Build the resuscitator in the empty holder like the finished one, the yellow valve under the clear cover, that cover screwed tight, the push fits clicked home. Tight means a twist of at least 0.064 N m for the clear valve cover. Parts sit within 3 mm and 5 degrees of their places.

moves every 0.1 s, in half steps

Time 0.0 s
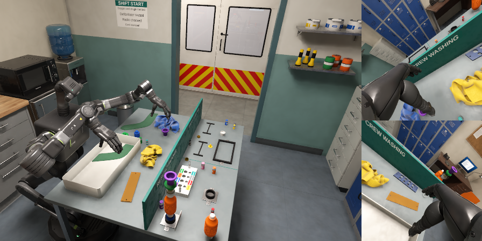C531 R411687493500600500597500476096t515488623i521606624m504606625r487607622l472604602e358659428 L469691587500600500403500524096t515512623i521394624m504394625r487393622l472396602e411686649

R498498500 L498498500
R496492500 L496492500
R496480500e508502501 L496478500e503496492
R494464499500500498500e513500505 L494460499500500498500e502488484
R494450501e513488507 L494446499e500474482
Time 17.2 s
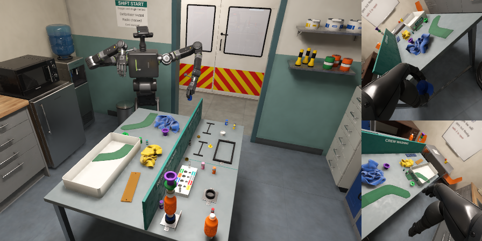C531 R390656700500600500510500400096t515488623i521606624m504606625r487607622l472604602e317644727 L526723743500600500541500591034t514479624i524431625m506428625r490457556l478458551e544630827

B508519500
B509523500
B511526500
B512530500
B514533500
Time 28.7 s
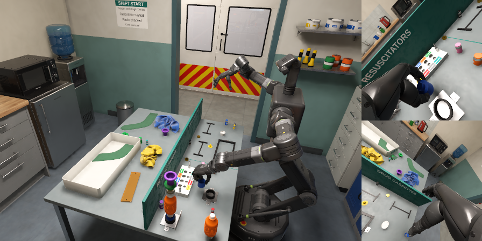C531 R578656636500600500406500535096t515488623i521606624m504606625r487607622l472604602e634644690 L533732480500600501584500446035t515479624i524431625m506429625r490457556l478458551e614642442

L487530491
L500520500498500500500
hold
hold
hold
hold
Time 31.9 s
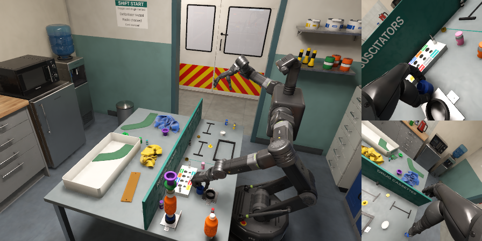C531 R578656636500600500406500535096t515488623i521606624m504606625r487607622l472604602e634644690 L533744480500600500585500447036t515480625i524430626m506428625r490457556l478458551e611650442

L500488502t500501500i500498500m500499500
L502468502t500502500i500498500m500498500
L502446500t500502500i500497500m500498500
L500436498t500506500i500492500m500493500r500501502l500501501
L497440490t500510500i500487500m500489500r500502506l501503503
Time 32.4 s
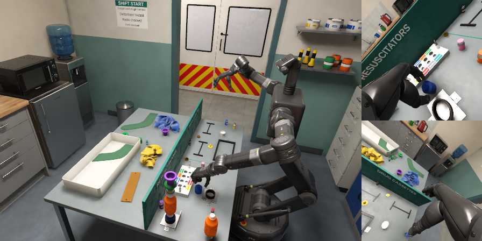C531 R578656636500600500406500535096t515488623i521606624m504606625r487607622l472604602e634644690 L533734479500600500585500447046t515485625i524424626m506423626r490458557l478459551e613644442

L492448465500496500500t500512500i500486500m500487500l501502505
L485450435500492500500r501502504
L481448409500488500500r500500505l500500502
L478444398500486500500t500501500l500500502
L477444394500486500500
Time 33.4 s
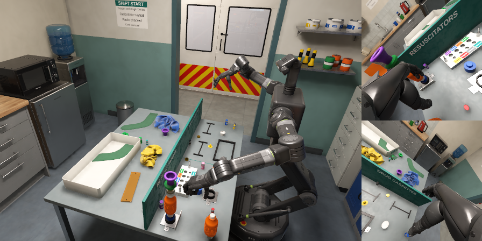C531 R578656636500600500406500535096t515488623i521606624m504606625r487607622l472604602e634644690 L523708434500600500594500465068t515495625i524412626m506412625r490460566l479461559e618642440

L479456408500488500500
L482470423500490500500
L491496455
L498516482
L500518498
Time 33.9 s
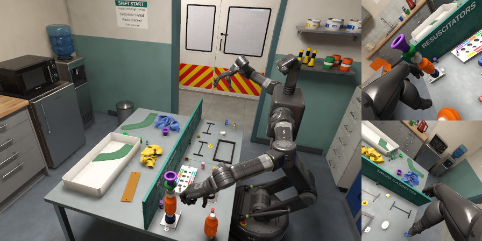C531 R578656635500600500406500535096t515488623i521606624m504606625r487607622l472604602e634644690 L520706420500600500595500470068t515495625i524412626m506412625r490460566l479461559e612650442

hold
hold
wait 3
L502496504
hold
hold
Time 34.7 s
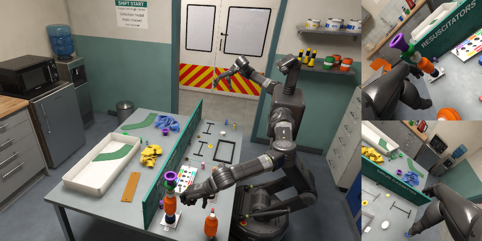C531 R578656636500600500406500535096t515488623i521606624m504606625r487607622l472604602e634644690 L520706420500600500595500470068t515495625i524412626m506412625r490460566l479461559e612650442

hold
L518496496
L537496488
L554496480
L562498480500498500500
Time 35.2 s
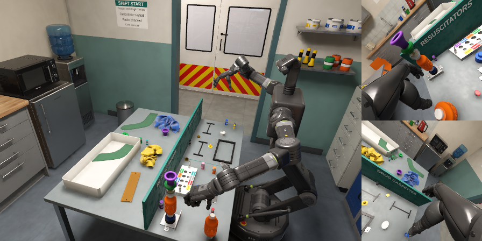C531 R578656636500600500406500535096t515488623i521606624m504606625r487607622l472604602e634644690 L525706418500600500595500470068t515495625i524412626m506412625r490460566l479461559e617645441

L566496479
L564500479e548478493
L551516483e537502492
L535538488e523522492
L518554496e505530493
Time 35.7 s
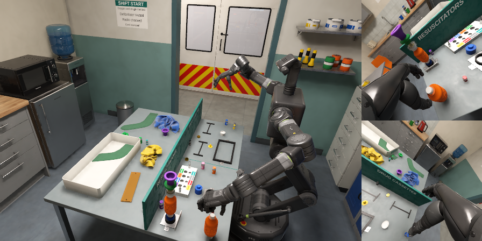C531 R579656636500600500406500535096t515488623i521606624m504606625r487607622l472604602e634644690 L539710413499600500596501471068t515495625i524412626m506412625r490460566l479461559e627641439

L506562501
L500562504
L500556502
L500544502
L500530500e492522499
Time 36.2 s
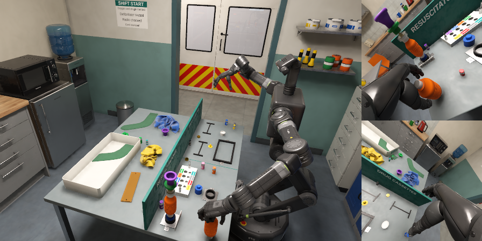C531 R578656636500600500406500535096t515488623i521606624m504606625r487607622l472604602e634644690 L540724413500600500596500471068t515495625i524412626m506412625r490460566l479461559e624647438

L500516502
hold
hold
hold
Lt500499500i500502500m500503500
Lt500493500i500507500m500508500
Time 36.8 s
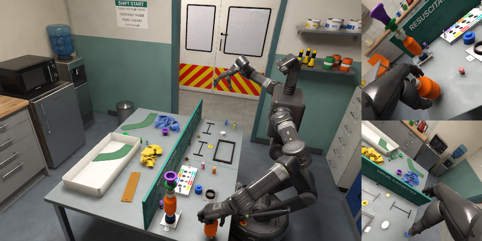C531 R578656636500600500406500535096t515488623i521606624m504606625r487607622l472604602e634644690 L540727413500600500596500471067t515495625i524412626m506412625r490460566l479461559e624649438

Lt500490500i500510500m500510500
Lt500491500i500504500m500505500
Lt500497500i500505500m500504500
Lt500500499i500501500m500502500
Lt500496499i499504499m500504499r500500497l500500498
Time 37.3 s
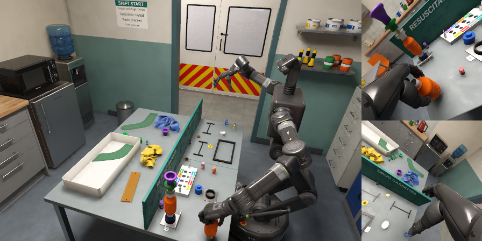C531 R578656636500600500406500535096t515488623i521606624m504606625r487607622l472604602e634644690 L540727413500600500596500471052t515488625i524420626m506420626r490460566l479461559e624649438

Ll501500497
L500494502t500493500i500504500m500504499r500500497
L500478502r500500497l501499497
L501460506t501493500r500500497
L500440516500504500500m500504500l500500498
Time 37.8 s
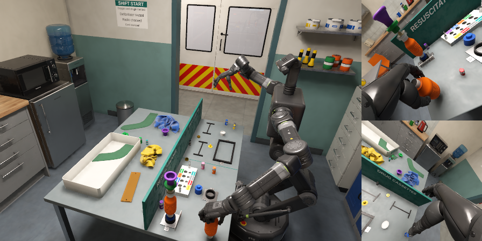C531 R578656635500600500406500535096t515488623i521606624m504606625r487607622l472604602e634644690 L540723413500600500596500471050t515487624i524422626m506422625r490460562l479460555e625648438

L497430532500508500500r500499497l500499498
L493432553500512500500
L489442575500516500500
L489456590500520500500
L487468596500522500500t500494499m500503499r500499499
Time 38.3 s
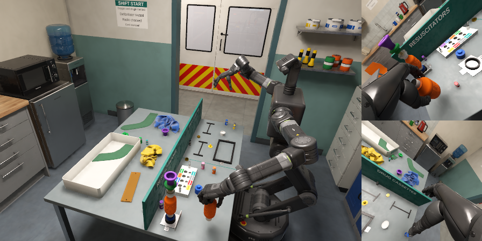C531 R578656636500600500406500535096t515488623i521606624m504606625r487607622l472604602e634644690 L538709427500600500592500460048t515486625i524422626m506423626r490459559l479459553e630642438

L487476596500522500500
L488482600500522500500t499496499
L488488600500522500500t499498500m500502500r500500501
L488492600500522500500i500501499l500500501
L486494600502522500500t500499500m500501499r500500502l500501502
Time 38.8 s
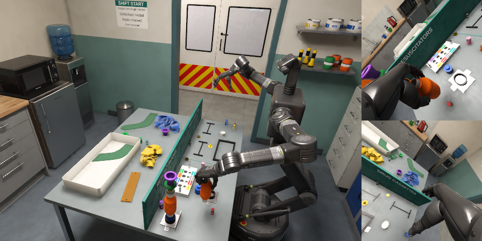C531 R578656636500600500406500535096t515488623i521606624m504606625r487607622l472604602e634643690 L535705451500600499583500444048t514486624i524423626m506423626r490459559l479459553e629641438

L488496600502522500500r500500502
L488498600500522500500t501497500r500501502l500501502
L488498598500522500500t501494500i500502500m500502500r500500501
L490504585500520500500r499500499l500499499
L493510567502516500500t500493499i500503500m500504500r499499498
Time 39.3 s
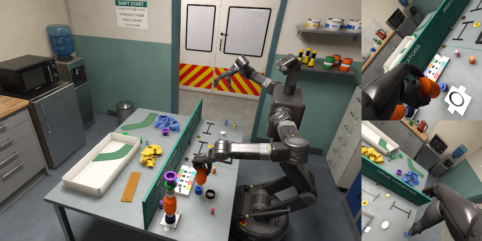C531 R578656636500600500406500535096t515488623i521606624m504606625r487607622l472604602e634643690 L532706474500600500571500430047t515485624i524423625m506423625r490459561l478460556e621645439

L496520541i499504500l501499498
L500522516t500495499r500499498
L502518504t500496500i500503500r500500499
Lt500497500i500502500m500502500r500500501
Lt500498500i500501500l500501501
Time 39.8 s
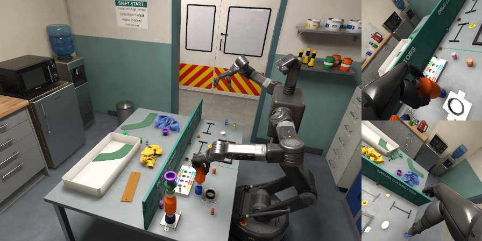C531 R578656635500600500406500535096t515488623i521606624m504606625r487607622l472604602e634643690 L531710479500600500568500427046t515485624i524424625m506424625r490458559l479459554e619647440

Lr500501502l500501502
Lt500498500r500501502l500501502
L500500502498500500500t500499500r500501502l501500502
L498504504r500500502l501500502
L498508504r500500502
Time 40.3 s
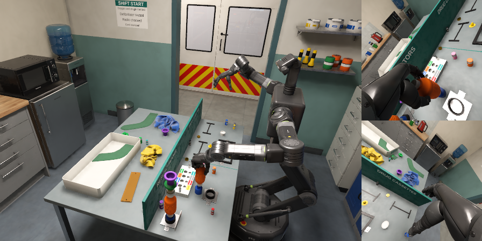C531 R578656636500600500406500535096t515488623i521606624m504606625r487607622l472604602e634643690 L531711479500600500568500427047t515486624i524424625m506424626r490459563l479460557e618647440

L500508504
L500508502l500500501
L500508502r500500501
L500506500
L502502502
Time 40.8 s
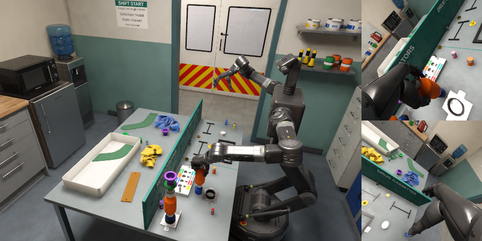C531 R578656636500600500406500535096t515488623i521606624m504606625r487607622l472604602e634643690 L531713479500600500568500427048t515486624i524424625m506424626r490459564l479460558e618648440

hold
hold
hold
L500500502t500499500i500501500m500501500
L500502502t500499500i500501500m500501500
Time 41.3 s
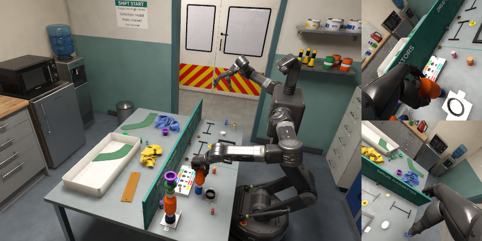C531 R578656636500600500406500535096t515488623i521606624m504606625r487607622l472604602e634643690 L531714479500600500568500427048t515487624i524424625m506424626r490459564l479460558e618648440

L500506502t500501500i500499500m500499500
L502506502t500502500i500498500m500498500
L502506502t500503500i500497500m500497500
L500504502t500502500
L500502502
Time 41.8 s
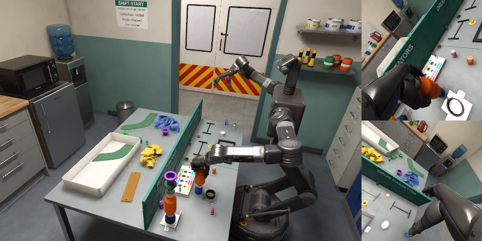C531 R578656636500600500406500535096t515488623i521606624m504606625r487607622l472604602e634643690 L531715479500600500568500427053t515490624i524421625m506421626r490459564l479460558e617648440

hold
hold
hold
Lt500505500i500493500m500493500
L500496502t500506500i500492500m500492500r500500501l500500501
L500494500
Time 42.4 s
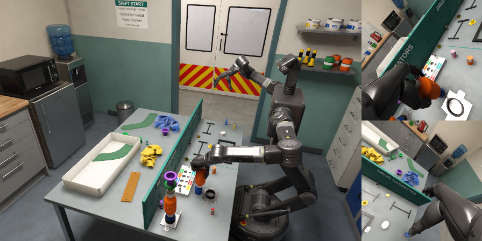C531 R578656636500600500406500535096t515488623i521606624m504606625r487607622l472604602e634643690 L531716479500600500568500427062t514493624i524416626m507416626r490459564l479460558e617648440

L500490502r500500501
L502470502
L502450502r500501501l501501501
L502434502t501499500
L502430502t501498500
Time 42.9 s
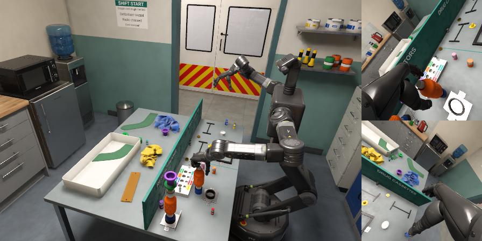C531 R578656636500600500406500535096t515488623i521606624m504606625r487607622l472604602e634643690 L531708479500600500568500427068t515496624i524413625m507413626r490460566l479461560e619647440

L502434504500502500500
L505444514t500499500
L514462543500508500500
L528480576500514500500
L538500601500520500500
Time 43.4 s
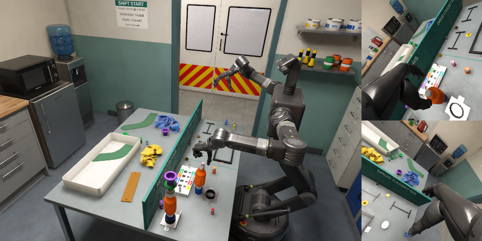C531 R578656635500600500406500535096t515488623i521606624m504606625r487607622l472604602e634643690 L534696486500600500565500424066t515494624i524413625m507413626r490460566l479461560e619646440

L543510612500522500500
L544520614500524500500
L543522612500522500500
L545526612502522500500
L544528614502522500500
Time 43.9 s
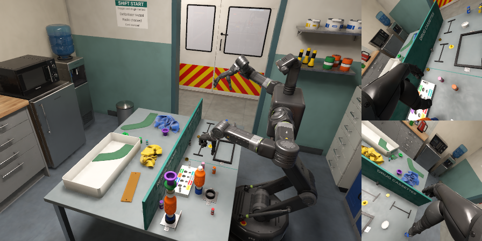C531 R578656636500600500406500535096t515488623i521606624m504606625r487607622l472604602e634643690 L544701514500600499549500413066t515494624i524413625m507413626r490460566l479461560e612651441

L544528614500524500500
L543528612500522500500
L543528612500522500500
L544528614500522500500
L546528614500522500500
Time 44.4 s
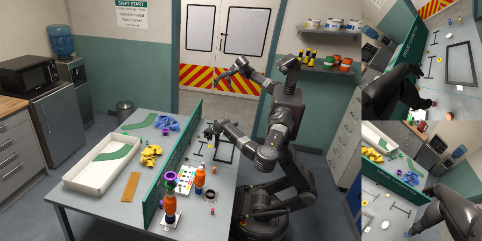C531 R578656636500600500406500535096t515488623i521606624m504606625r487607622l472604602e634643690 L554709541500600499531500405066t515494624i524413625m507413626r490460566l479461560e596667450

L546528614500522500500
L543528610500522500500e431560577
L545530612500524500500
L545528610502524500500
L545528612502522500500
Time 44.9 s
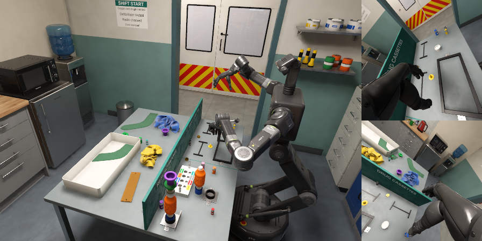C531 R578656636500600500406500535096t515488623i521606624m504606625r487607622l472604602e634644690 L565716569500600499512499401066t515494624i524413625m507413626r490460566l479461560e579682470

L543528610500522500500
L545528612500522500500
L545528612500522500500
L545528612502522502500
L545528610502522502500
